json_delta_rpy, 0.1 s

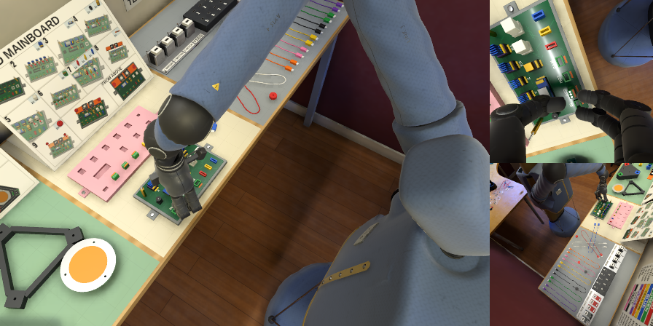R 576 100 788, 3 0 -100, -92 39 -3, 16, tips 0 -20 158, 15 19 160, -15 18 160. Base. Camera 233 352 1618, 27 -44 -85, -83 -56 3

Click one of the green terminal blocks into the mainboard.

{"arm": {"position": {"x": -2.2, "y": -0.1, "z": 0.1}, "rotation": {"roll": 0.0, "pitch": 0.3, "yaw": 0.0}}}
